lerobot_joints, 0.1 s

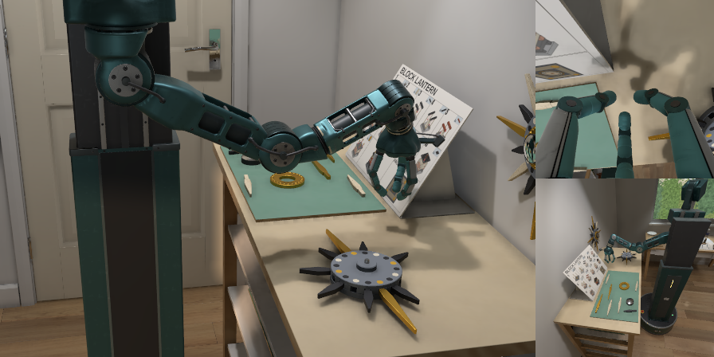R joints -91 55 62 29 -90 137, 20 591 84, 0 -1 -100, 77 -63 1, 29, tips 0 -22 152, 20 11 153, -20 11 152. Torso joints 619. Base. Camera 1436 -47 742, -90 22 -39, 23 97 2
{"j1.pos": -90.6, "j2.pos": 55.1, "j3.pos": 62.3, "j4.pos": 29.4, "j5.pos": -89.6, "j6.pos": 137.2, "grip.pos": 19, "thumb_x.pos": 0.0, "thumb_y.pos": -22.4, "thumb_z.pos": 152.2, "index_x.pos": 19.9, "index_y.pos": 11.5, "index_z.pos": 152.8, "middle_x.pos": -19.6, "middle_y.pos": 11.3, "middle_z.pos": 152.2, "t1.pos": 618.5, "forward.pos": 0.0, "left.pos": 0.0, "turn_left.pos": 0.0}

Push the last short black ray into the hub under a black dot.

{"j1.pos": -90.6, "j2.pos": 55.1, "j3.pos": 62.2, "j4.pos": 29.4, "j5.pos": -89.6, "j6.pos": 137.2, "grip.pos": 19, "thumb_x.pos": 0.0, "thumb_y.pos": -22.3, "thumb_z.pos": 152.1, "index_x.pos": 20.7, "index_y.pos": 11.2, "index_z.pos": 153.2, "middle_x.pos": -18.7, "middle_y.pos": 11.1, "middle_z.pos": 152.3, "t1.pos": 618.6, "forward.pos": 0.0, "left.pos": 0.0, "turn_left.pos": 0.9}
